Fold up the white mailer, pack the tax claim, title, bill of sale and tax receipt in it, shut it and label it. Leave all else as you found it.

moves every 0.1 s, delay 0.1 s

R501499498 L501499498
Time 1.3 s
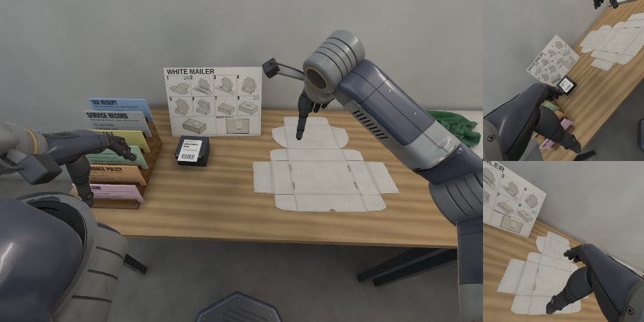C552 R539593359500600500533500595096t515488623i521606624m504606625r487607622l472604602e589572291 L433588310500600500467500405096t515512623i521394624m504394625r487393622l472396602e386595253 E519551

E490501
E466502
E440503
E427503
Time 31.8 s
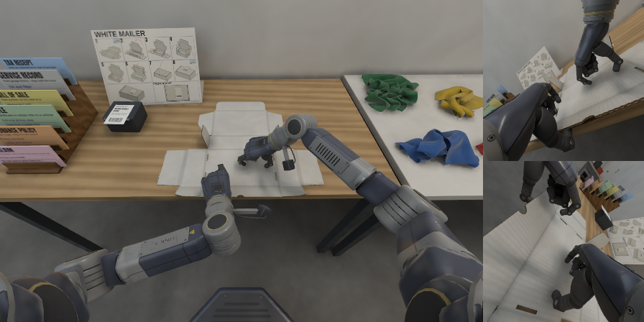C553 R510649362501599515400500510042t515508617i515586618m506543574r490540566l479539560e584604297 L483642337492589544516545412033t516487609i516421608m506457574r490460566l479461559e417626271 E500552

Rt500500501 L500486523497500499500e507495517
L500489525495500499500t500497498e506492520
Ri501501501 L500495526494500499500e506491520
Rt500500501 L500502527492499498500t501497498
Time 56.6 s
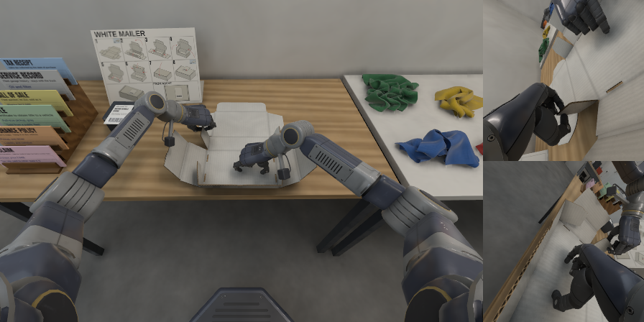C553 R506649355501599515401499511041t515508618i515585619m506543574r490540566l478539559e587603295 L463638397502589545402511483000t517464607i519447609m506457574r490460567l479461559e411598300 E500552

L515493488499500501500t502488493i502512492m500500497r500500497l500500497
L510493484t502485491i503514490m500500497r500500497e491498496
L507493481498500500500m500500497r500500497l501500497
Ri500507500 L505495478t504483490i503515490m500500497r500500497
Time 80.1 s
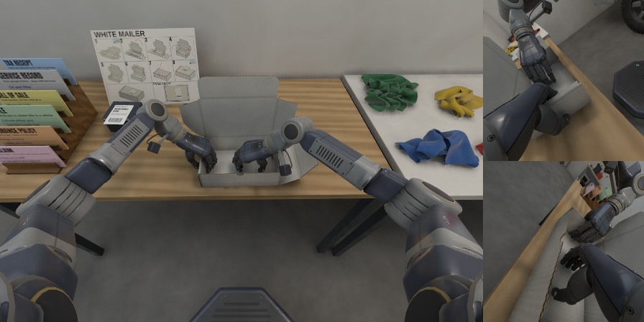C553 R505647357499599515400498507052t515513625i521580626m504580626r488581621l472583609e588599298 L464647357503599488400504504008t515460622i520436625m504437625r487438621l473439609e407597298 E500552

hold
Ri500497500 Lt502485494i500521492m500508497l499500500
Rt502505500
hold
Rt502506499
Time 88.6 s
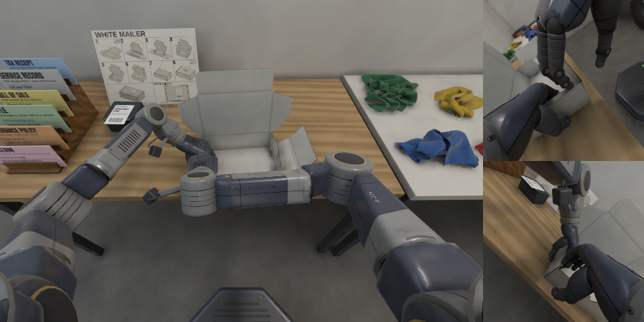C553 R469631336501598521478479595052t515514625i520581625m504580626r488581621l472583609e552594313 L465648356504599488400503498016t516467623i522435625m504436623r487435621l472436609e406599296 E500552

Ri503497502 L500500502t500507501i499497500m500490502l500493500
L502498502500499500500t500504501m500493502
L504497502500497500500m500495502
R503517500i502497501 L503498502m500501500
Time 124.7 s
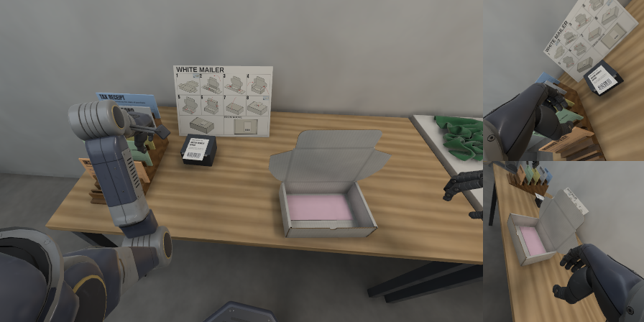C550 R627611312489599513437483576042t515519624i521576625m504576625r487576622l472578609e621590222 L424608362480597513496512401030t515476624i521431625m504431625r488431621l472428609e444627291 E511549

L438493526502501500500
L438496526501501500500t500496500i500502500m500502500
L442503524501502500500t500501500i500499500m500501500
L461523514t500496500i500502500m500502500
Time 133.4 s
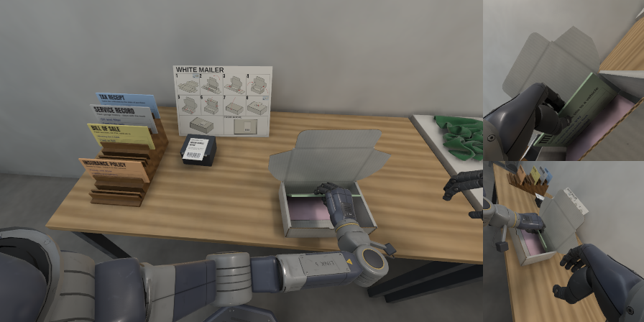C550 R627611312489599513437483576042t515519624i521576625m504576625r487576622l472578609e620590223 L564645339480570568481566427005t516465624i519444626m504445625r487446621l473448608e490620276 E511549

L500507489493500499500t499514500i501487500m500486500r500485500l499484501
L500508489491500500500i502489500m500488500r500489501
L499508492489500500500t500506500r500491501l501491500
L499508494487500500500t500503500m500497500l500494500
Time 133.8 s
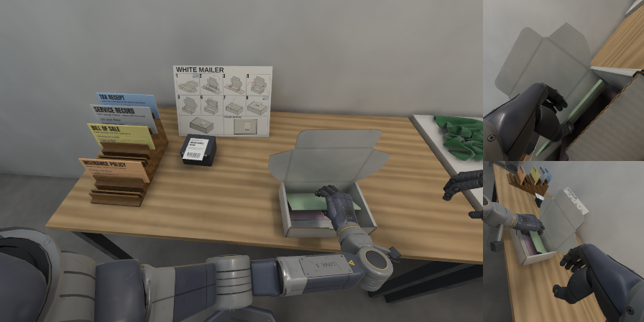C550 R627611312489599513437483576042t515519624i521576625m504576625r487576622l472578609e620590223 L565649334481578559482556419034t515479624i520430626m504430625r487432621l472431610e491621274 E511549

L499509496485500500500r500497500
L500509496484500500500l500498500
L499510496480500500500t500499500
L499511496476500499500
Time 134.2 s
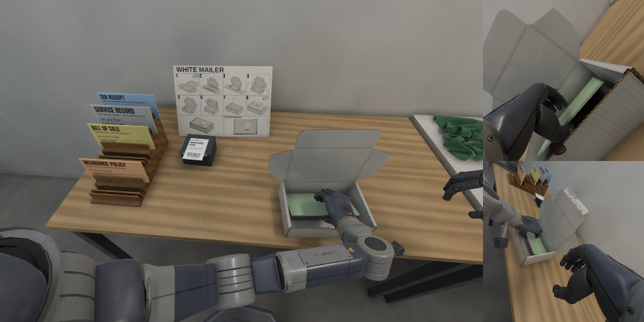C550 R627611312489599513437483576042t515519624i521576625m504576625r487576622l472578609e620590223 L565655331480592534482531407037t515481624i520428626m504428625r487428622l473426610e492620274 E511549

L499512495475500499500
L500511495476500500500
L499506497485500500500t500499500
L499501498t500498500
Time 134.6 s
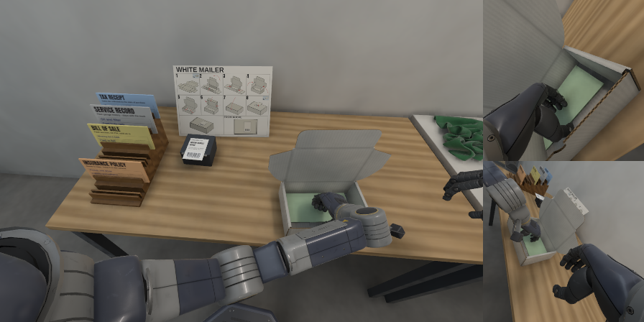C550 R627611312489599513437483576042t515519624i521576625m504576625r487576622l472578609e620590222 L565660328481598503482500402036t515480624i520428626m504428625r487428622l473426610e495617276 E511549

hold
L499499499500500500500
hold
L498495499
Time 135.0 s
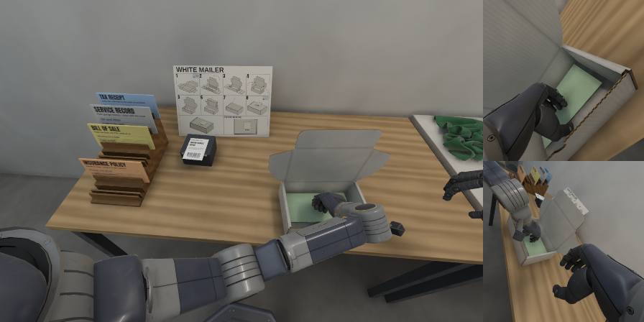C550 R627611312489599513437483576042t515519624i521576625m504576625r487576622l472578609e620590223 L565660328481598503482499402035t515478624i520428626m504428625r487428622l473426610e495617277 E511549

L497476496503498500500
L494456493506496500500i501501499
L487443492508495499500m500501500
L476441494510494500500
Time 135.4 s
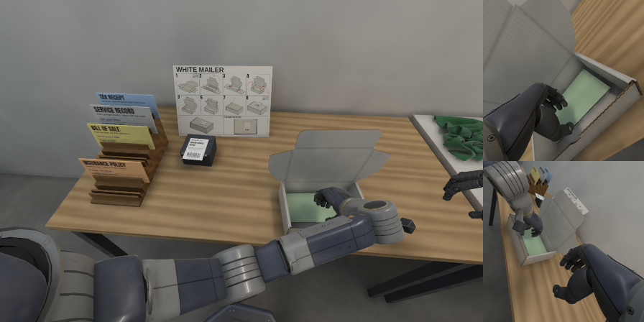C550 R627611312489599513437483576042t515519624i521576625m504576625r487576622l472578609e620590222 L564647327481598508486505401034t515478624i521429625m504428625r487428622l473426610e495617276 E511549

L459455500510493500500i500499500
L444471505509493500500r500501500
L435482509509493501500t500495500i500501500m500501500
L432486510508494501500t500499500i500500501m500500501
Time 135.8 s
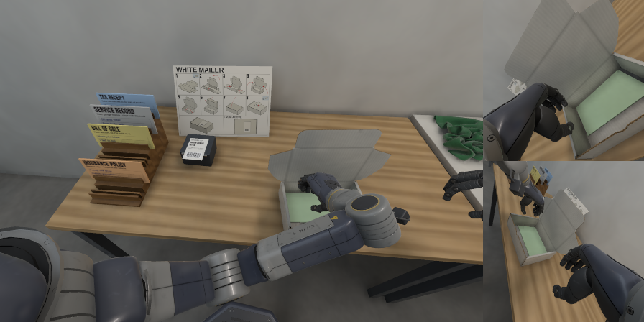C550 R627611312489599513437483576042t515519624i521576625m504576625r487576622l472578609e620590223 L545629328481596520495519402034t515478624i521429625m504429625r487428622l473426610e488622276 E511549

L432486510504495501500t500497500i500501500m500501500
L433483509499497501500t500501500i500499500l500501500
L433480508496499501500i500501500
L434479508494499501500
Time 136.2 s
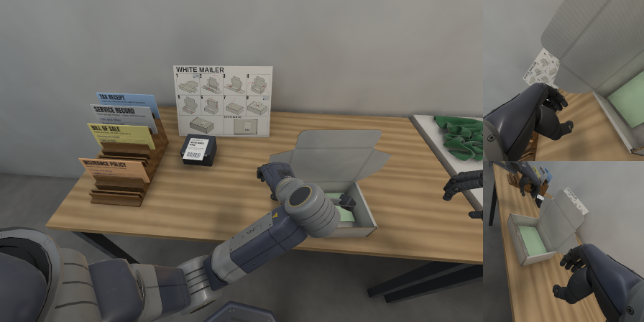C550 R627611312489599513437483576042t515519624i521576625m504576625r487576622l472578609e621590223 L512621333480596521501522402031t515476624i521429625m504430625r487429622l473427610e470631274 E511549

L434479510492499501500m500499500
L435479513492500500500m499500500
L437481518495501500500m499500500
L438484523m500501500
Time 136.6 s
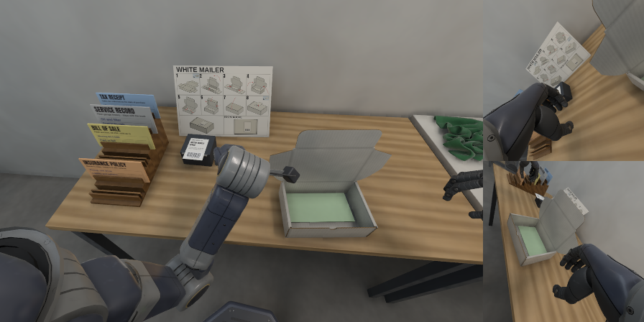C550 R627611312489599513437483576042t515519624i521576625m504576625r487576622l472578609e621590223 L488613337480597511501512401031t515476624i521430625m504430625r487429622l473427610e467631277 E511549

L439486528500501501500m501500500
L440488531r500501500l500501500
L441490533501502500500
L442490534
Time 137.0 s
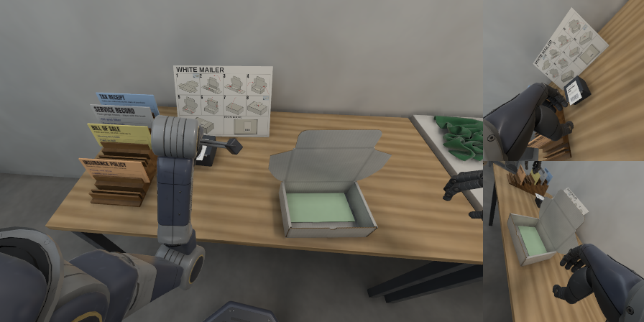C550 R627611312489599513437483576042t515519624i521576625m504576625r487576622l472578609e621590223 L461608350480597511499511401031t515476624i521430625m504430625r487429622l473427610e462629285 E511549

L442490535501501501500
L442491535501501501500
L442491534501502500500t500496500i500503500m500501500
L442491534502502500500t500501500i499500500m499500500
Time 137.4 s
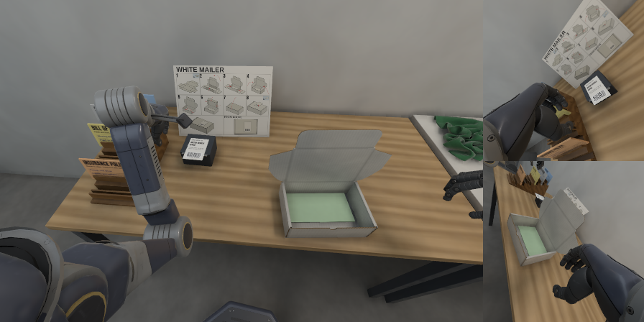C550 R627611312489599513437483576042t515519624i521576625m504576625r487576622l472578609e621590222 L433603367480597512496511401030t515476624i521431625m504430625r487430622l473428610e453621300 E511549

L442491535t500496500i500502500m500501500
L443491535501501500500t500501500i500500499m499500500r500501500l500501500
L443490535501502500500i501500500m500501500
L444493534i500499500
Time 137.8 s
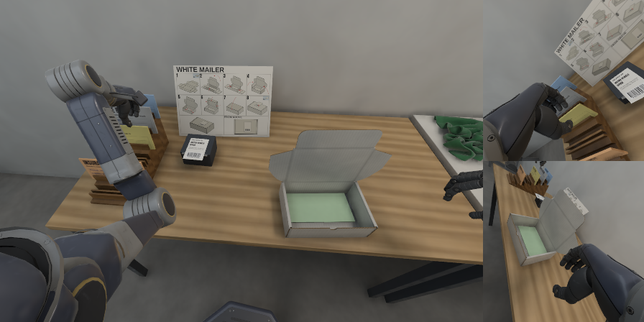C550 R627611312489599513437483576042t515519624i521576625m504576625r487576622l472578609e621590222 L411599381481597513494513401028t515474624i521432625m504431625r487430622l473428610e445613308 E511549

L449506530501501501500
L458520523502501501500
L475532512
L492535501
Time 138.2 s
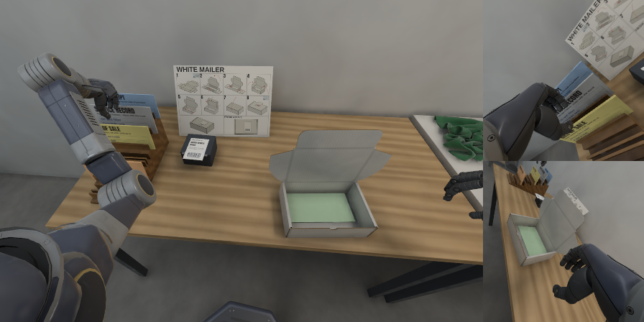C550 R627611312489599513437483576042t515519624i521576625m504576625r487576622l472578609e621590222 L390604393481597515492514401029t515475624i521431625m504431625r487431622l473429610e434604313 E511549

L501524497500500500500
Le506503499
hold
hold
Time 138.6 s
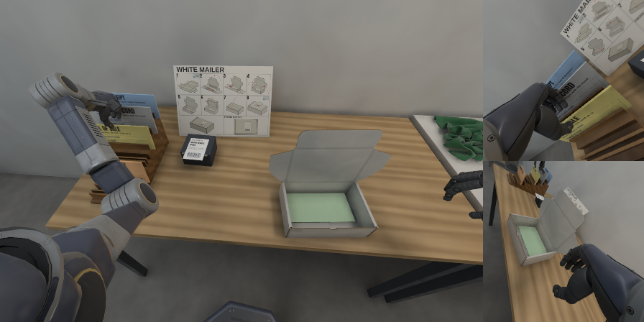C550 R627611312489599513437483576042t515519624i521576625m504576625r487576622l472578609e621590222 L390612392481597515492514401029t515475624i521431625m504431625r487431622l473429610e434609310 E511549

hold
hold
L500500499
L501500499
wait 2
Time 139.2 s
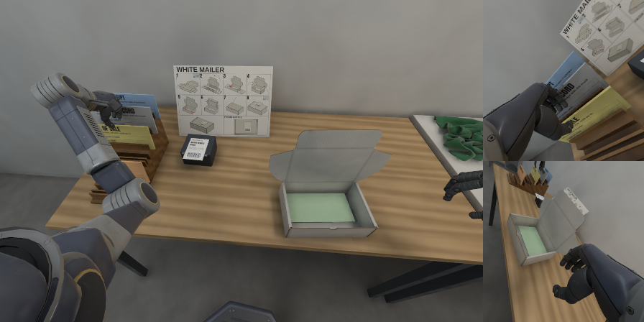C550 R627611312489599513437483576042t515519624i521576625m504576625r487576622l472578609e621590222 L390612392480597515492514401029t515475624i521431625m504431625r487431622l473429610e435609311 E511549

hold
L499509498t500496500i500504500m500505500r500505500l500504500
L499518498
L499521498t500496500i500504500m500505500r500505500l500505500
L499518498t500496500i500504500m500505500r500505500l500505500
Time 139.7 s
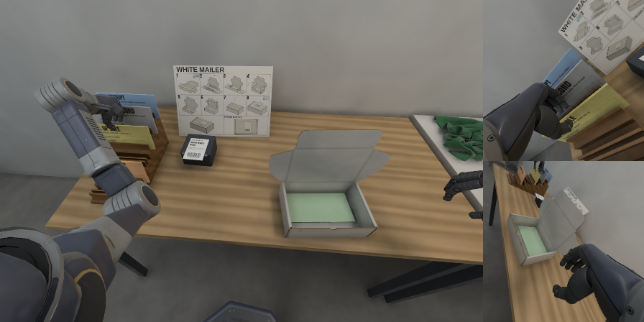C550 R627611312489599513437483576042t515519624i521576625m504576625r487576622l472578609e621590222 L390617392480597515492514401022t515472624i521435625m504436625r487435622l473432610e436612308 E511549

L500511498i500504500m500505500r500505500l500506500
L500503499t500497500i500504500m500505500r500505500l500506500
Lt500497500i500505500m500505500r500505500l500506500
L499500499t500496500i500505500m500505500r500505500l500506500
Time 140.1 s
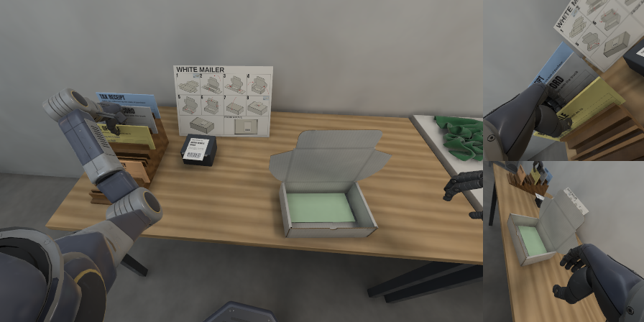C550 R627611312489599513437483576042t515519624i521576625m504576625r487576622l472578609e621590222 L390621392480597515492514401013t515468624i521439625m504442625r487441622l473439610e436613307 E511549

Lt500496500i500505500m500505500r500505500l500506500
Lt500496500i500505500m500505500r500505500l500505500
Lt500501500i500505500m500504500r500504500l500502499
Lt500499500i500503500m500501500r500501500l500501499
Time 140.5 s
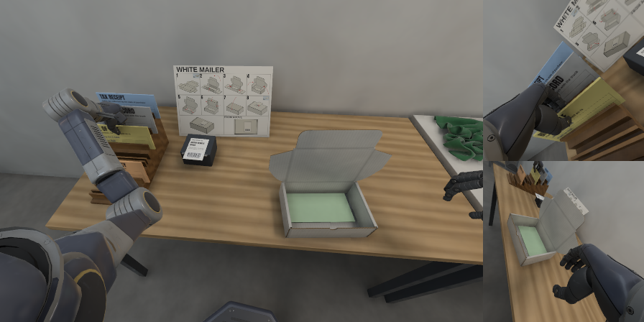C550 R627611312489599513437483576042t515519624i521576625m504576625r487576622l472578609e621590222 L390621392480597515492514401005t515466625i521445625m504447626r487446622l473445610e436613307 E511549

Lt501487496i500504498m500502498r500502499l500501499
Lt502476491i499508495m501504497r501503499
L499496500t503471487i499511494m501507496r501505498
L500477502t503473488
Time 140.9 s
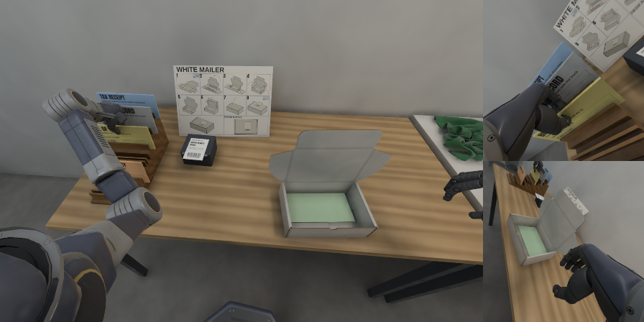C550 R627611312489599513437483576042t515519624i521576625m504576625r487576622l472578609e621590222 L390621392480597515492514401001t515464624i521449624m504448625r487447622l473446609e436613307 E511549

L501455504i499511495m500508496r501506497
L507441505l501501500
L517440504t502475489i499514494r500503499
L537453500r500501500
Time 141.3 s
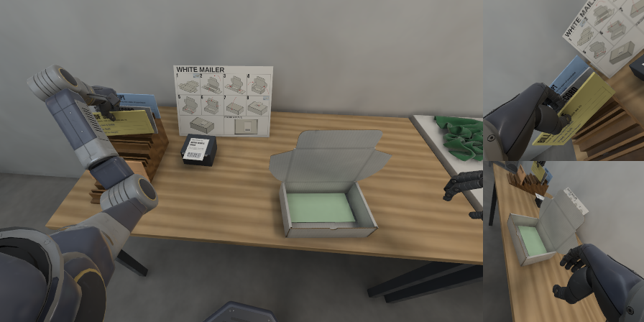C550 R627611312489599513437483576042t515519624i521576625m504576625r487576622l472578609e621590222 L391605394480597515492514401000t516462623i520447625m504449624r488451620l473447609e434605313 E511549

L554471495499499500500
L563488490499498500500
L565498483
L561505474499499500500
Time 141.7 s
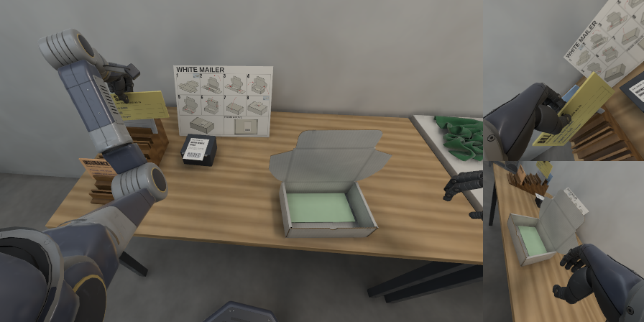C550 R627611312489599513437483576042t515519624i521576625m504576625r487576622l472578609e621590222 L416591391480597514494513401000t517462623i521447625m504449624r488450621l473447609e446605315 E511549

L555509465499498500500
L551513459e528526476
L549515455499499500500t500476489l499500500
L547515454498498500500
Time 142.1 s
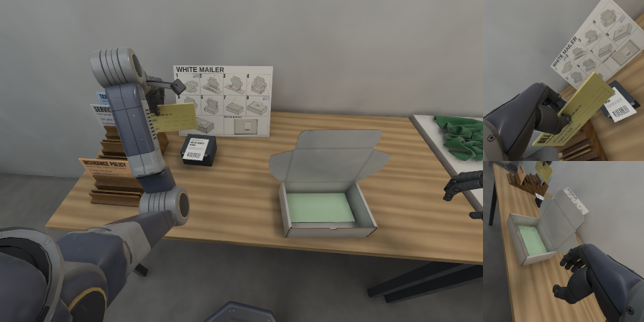C550 R627611311489599513437483576042t515519624i521576625m504576625r487576622l472578609e621590222 L438594378479597514496513401000t517462623i521447625m504449624r488450621l473447609e455613308 E511549

L547515454
L547516455499499499500
L547516455499498499500
L548516455
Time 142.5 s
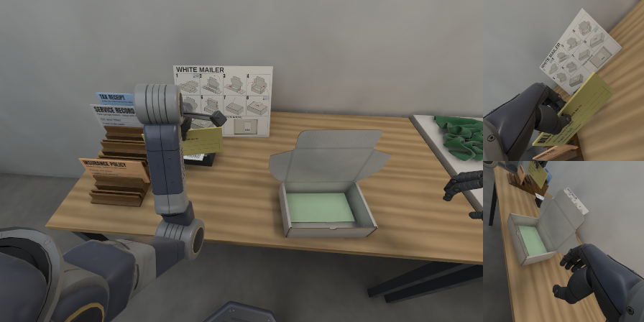C550 R627611312489599513437483576042t515519624i521576625m504576625r487576622l472578609e621590222 L460601359479597513498513401000t517462623i521447625m504449624r488450621l473447609e463623295 E511549

L549516457498499500500
L552516462500499500500
L556517468504499500500
L560518475509499500500
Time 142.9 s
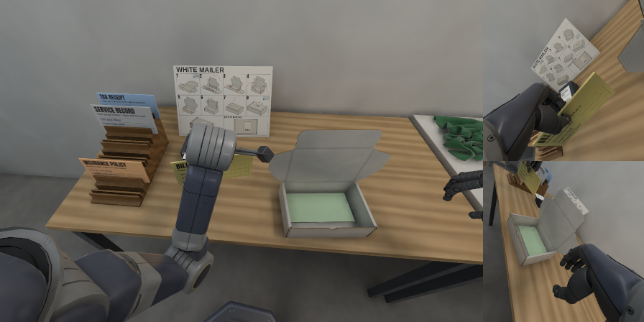C550 R627611312489599513437483576042t515519624i521576625m504576625r487576622l472578609e621590223 L482608341479597512500513401000t516462623i521447625m504449624r488450621l473447609e467629282 E511549

L562519481514499500500
L563518486517500500500
L564517489517501499500
L565515490516501499500
